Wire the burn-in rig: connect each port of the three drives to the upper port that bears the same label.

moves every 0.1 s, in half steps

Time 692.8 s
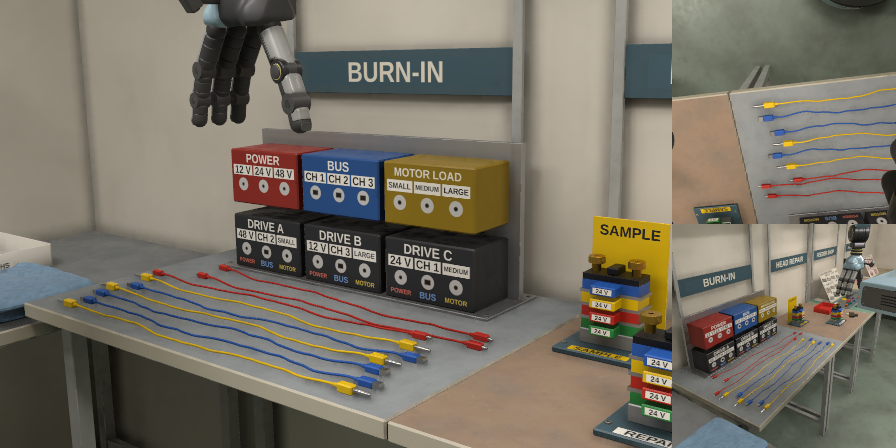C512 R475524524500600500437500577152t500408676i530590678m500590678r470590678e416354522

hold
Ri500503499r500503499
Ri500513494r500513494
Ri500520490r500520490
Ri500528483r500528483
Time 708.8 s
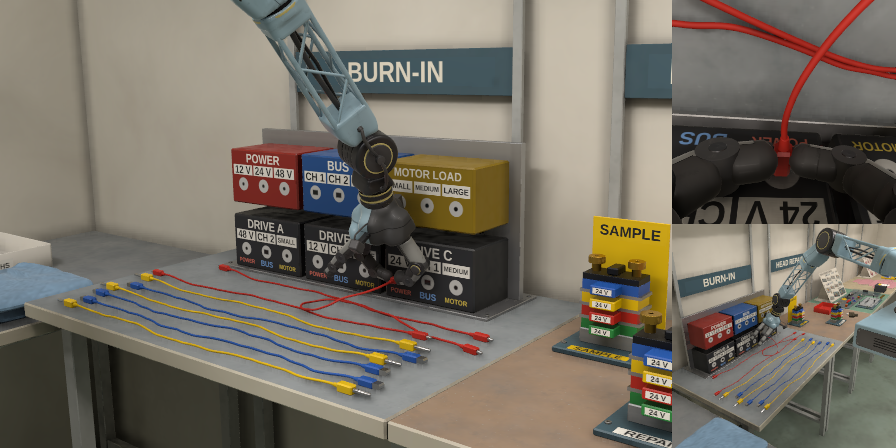C512 R524612640517593534420493559007t500483657i530625656m500514660r470627654e453463565

R496482501t500499499
R484464498t500499499m500500499
R460452504500504502500t500495499m500504499
R433456511t500495501m500506500r500498502
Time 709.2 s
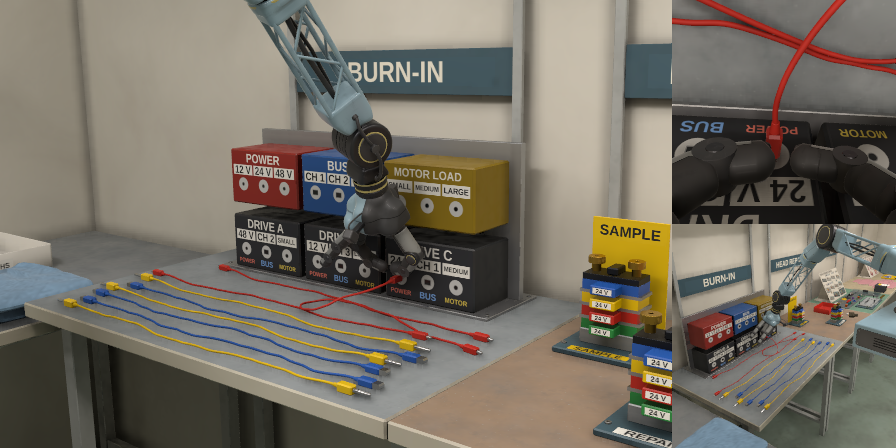C512 R521606640517593534420493560010t500481656i530625656m500515659r470628654e451456565

R415472526502502502500
R404486536502502502500r500498502
R399496546503502504500
R401500556503502504500r500499501
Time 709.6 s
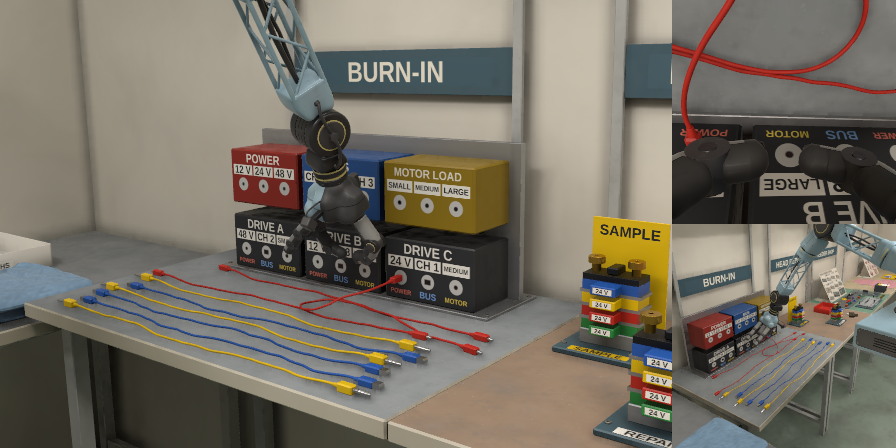C512 R502602647517592535422491561019t500478657i530625656m500520660r470626656e445445571

R406502564502502502500
R410500565502502502500
R413498569502502502500
R413500571505502503500
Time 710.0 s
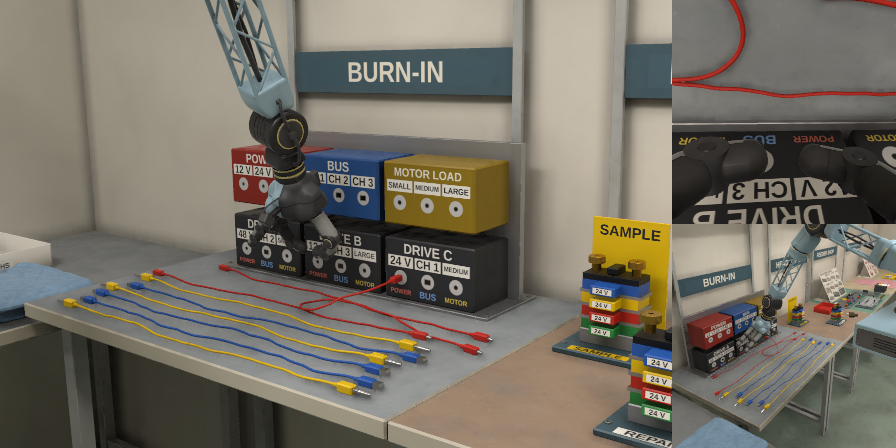C512 R483602660516592536423489563020t500477658i530625656m500520660r470625657e437440583

R413502575
R415500574502502502500
R418498578502502502500
R422500577504502501500
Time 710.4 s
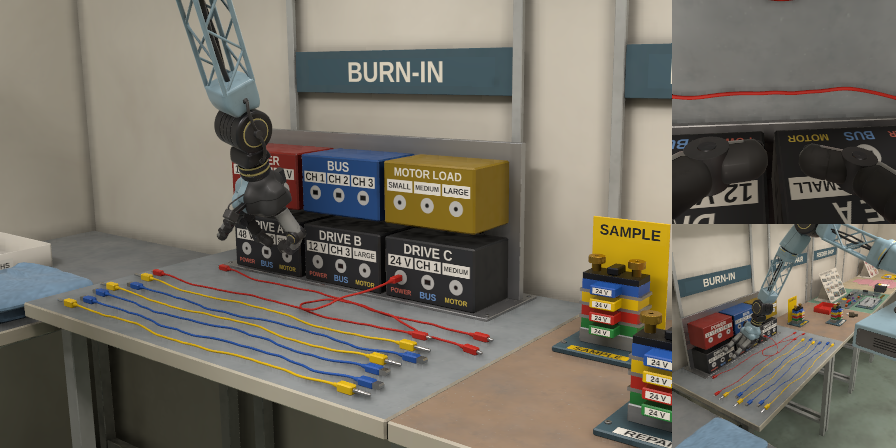C512 R465603675516591538424486564020t500477658i530625656m500520660r470625657e427439597

R424500581504502501500
R429500583502502502500
R435500584502502502500
R442506577
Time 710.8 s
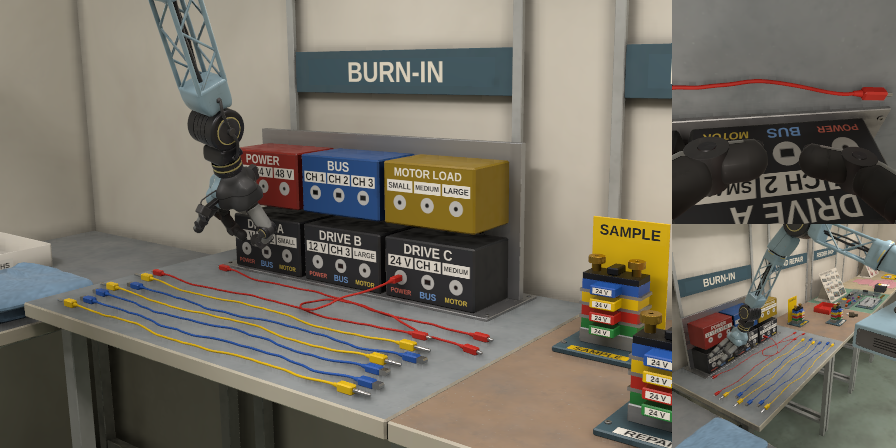C512 R452603690515591540425484564020t500477658i530625656m500520660r470625657e415441610

R454514563502500502500
R464520549502500502500
R480526533
R488526518
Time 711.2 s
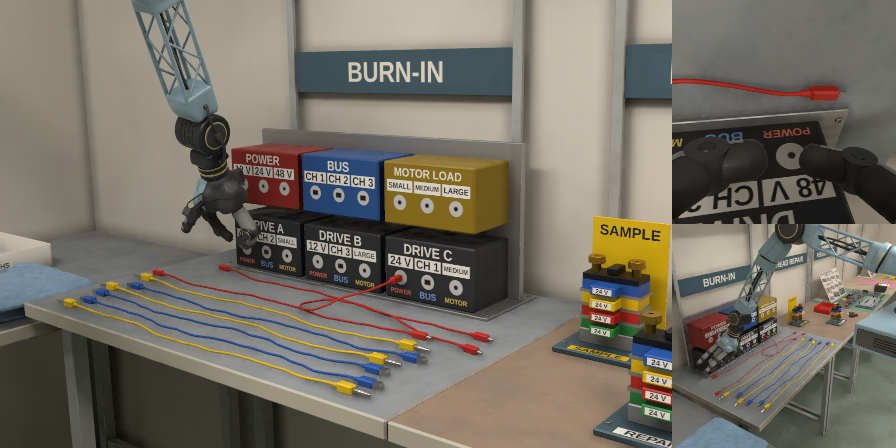C512 R443607703514590541426483565020t500477658i530625656m500520660r470625657e408446617

R497518505
hold
hold
R500500500
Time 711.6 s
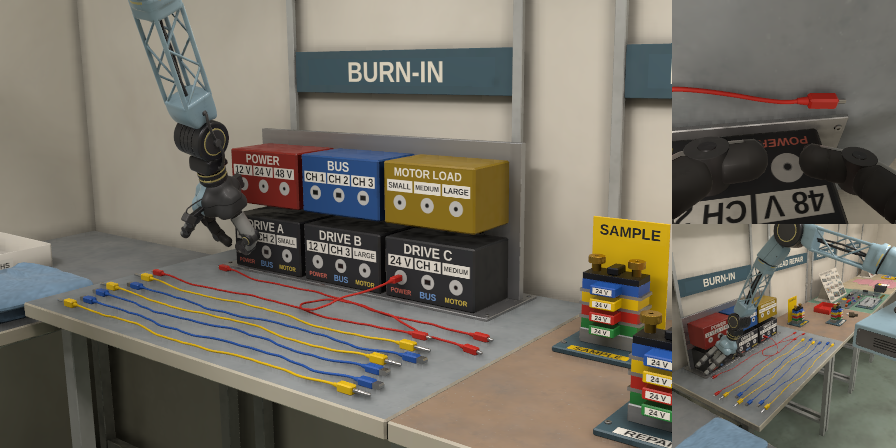C512 R443609704514590541426483564020t500477658i530625656m500520660r470625657e408448618

R500502502
R507510505
R514520510
R516534514
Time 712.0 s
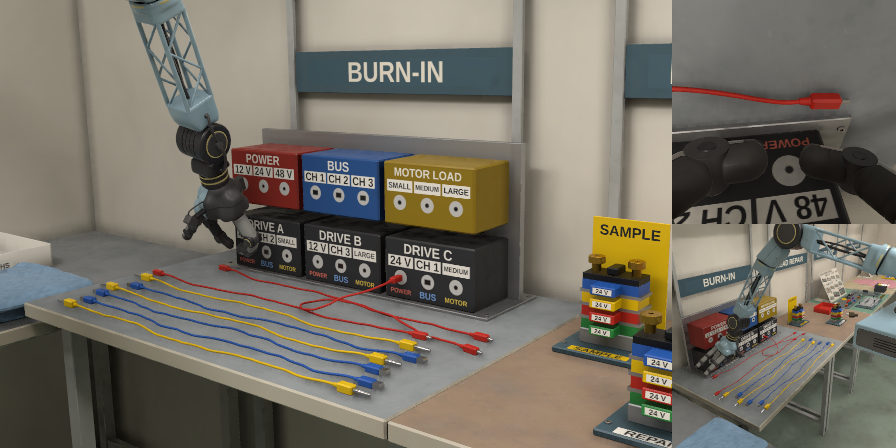C512 R444611705514590541425483564020t500477658i530625656m500520660r470625657e409451619

R516542516502502500500
R512544511
R509538507
R505530503
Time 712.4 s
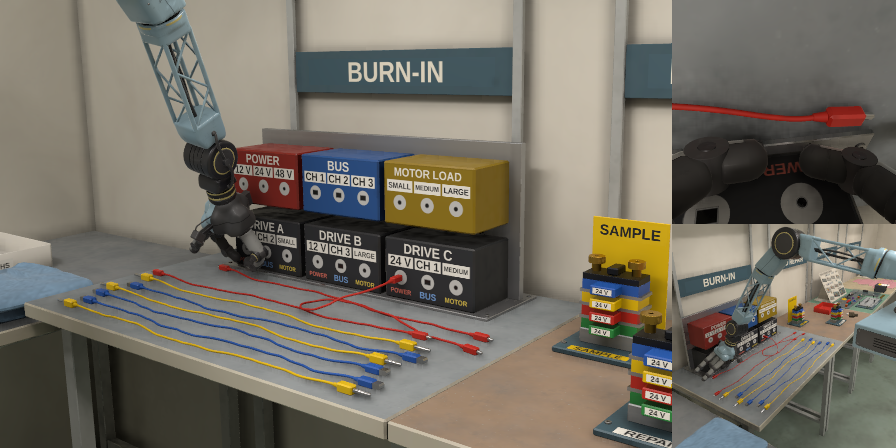C512 R446620708514590541426482565020t500477658i530625656m500520660r470625657e410460620

R500524500
R493512493
R486504484
R479504477
